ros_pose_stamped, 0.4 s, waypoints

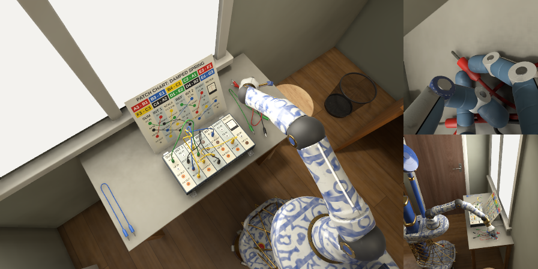R 735 -218 10, 40 -59 -70, -41 57 -71, 16, tips 0 26 98, 11 0 143, -10 -3 143. Base. Camera 340 359 995, 30 -22 -93, -58 -82 1
pose: {position: {x: 0.7350, y: -0.2182, z: 0.0101}, orientation: {x: -0.280, y: 0.879, z: -0.369, w: 0.112}}
gripper: {position: 0.0159}
thumb: {thumb_x: 0.0000, thumb_y: 0.0264, thumb_z: 0.0977}
index: {index_x: 0.0106, index_y: -0.0002, index_z: 0.1432}
middle: {middle_x: -0.0104, middle_y: -0.0034, middle_z: 0.1429}
base: {forward: 0.0000, left: 0.0000, turn_left: 0.000}

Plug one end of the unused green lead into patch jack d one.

pose: {position: {x: 0.7342, y: -0.2171, z: 0.0409}, orientation: {x: -0.277, y: 0.881, z: -0.366, w: 0.115}}
gripper: {position: 0.0009}
thumb: {thumb_x: 0.0000, thumb_y: 0.0259, thumb_z: 0.0972}
index: {index_x: -0.0032, index_y: -0.0002, index_z: 0.1365}
middle: {middle_x: 0.0041, middle_y: -0.0041, middle_z: 0.1362}
base: {forward: -0.0001, left: 0.0000, turn_left: 0.000}
